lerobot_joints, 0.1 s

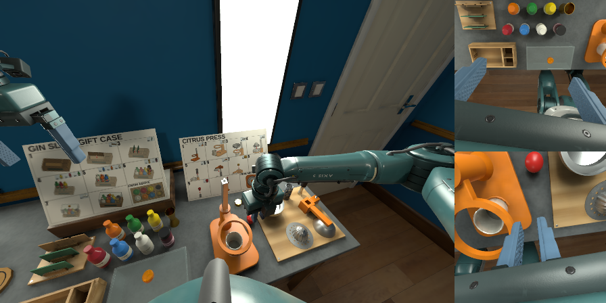R joints 83 38 -100 117 -102 80 -117, 374 -120 155, 1 0 -100, 29 -96 0, 19. L joints 128 69 -95 113 -65 112 -132, 349 320 443, 1 0 -100, 0 -100 0, 110. Torso joints 486. Base. Camera 116 -5 618, 80 -4 -60, -6 -100 0
{"right_j1.pos": 83.1, "right_j2.pos": 38.5, "right_j3.pos": -99.5, "right_j4.pos": 117.2, "right_j5.pos": -101.6, "right_j6.pos": 80.3, "right_j7.pos": -116.6, "right_grip.pos": 18, "left_j1.pos": 128.3, "left_j2.pos": 69.4, "left_j3.pos": -95.2, "left_j4.pos": 113.0, "left_j5.pos": -64.7, "left_j6.pos": 112.0, "left_j7.pos": -132.0, "left_grip.pos": 100, "t1.pos": 485.9, "forward.pos": 0.0, "left.pos": 0.0, "turn_left.pos": 0.0}

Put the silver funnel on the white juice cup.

{"right_j1.pos": 83.7, "right_j2.pos": 40.8, "right_j3.pos": -98.8, "right_j4.pos": 110.7, "right_j5.pos": -99.6, "right_j6.pos": 79.8, "right_j7.pos": -125.6, "right_grip.pos": 18, "left_j1.pos": 128.3, "left_j2.pos": 69.4, "left_j3.pos": -95.3, "left_j4.pos": 112.9, "left_j5.pos": -64.8, "left_j6.pos": 112.1, "left_j7.pos": -132.0, "left_grip.pos": 100, "t1.pos": 485.8, "forward.pos": -0.2, "left.pos": -0.3, "turn_left.pos": 0.0}
